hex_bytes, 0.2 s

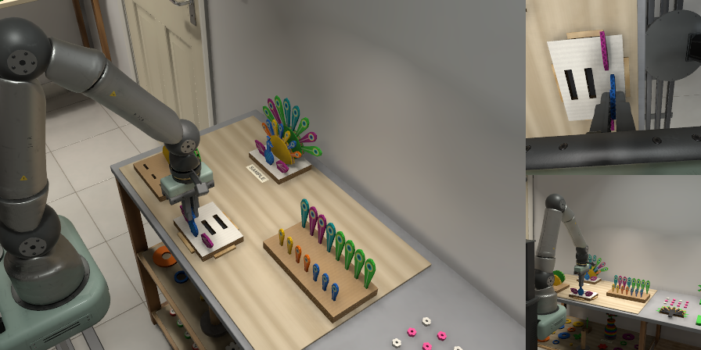R -172 872 872, 0 100 0, -82 0 -57, 6. Camera 971, 0 65 76, 100 0 0

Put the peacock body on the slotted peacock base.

800800800800800800F26
